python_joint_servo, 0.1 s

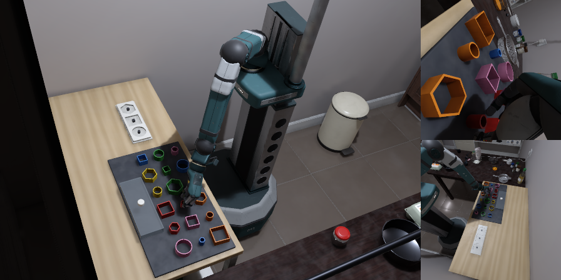R joints -41 58 99 -21 -39, 529 401 845, 41 -14 -90, 32 95 0, 17, tips 15 25 124, 15 69 125, 6 43 75. Torso joints 721. Base. Camera 1026 1269 2287, -37 -57 -73, -89 43 12
arm.servo_j([-0.723, 1.016, 1.728, -0.371, -0.680])
arm.gripper.move(0.017)
arm.move_thumb(0.015, 0.025, 0.124)
arm.move_index(0.015, 0.069, 0.125)
arm.move_middle(0.006, 0.043, 0.075)
torso.move(0.721)
base.move(0.000, 0.000, 0.000)

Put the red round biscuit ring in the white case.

arm.servo_j([-0.723, 1.046, 1.714, -0.388, -0.680])
arm.gripper.move(0.012)
arm.move_thumb(0.015, 0.028, 0.124)
arm.move_index(0.015, 0.065, 0.125)
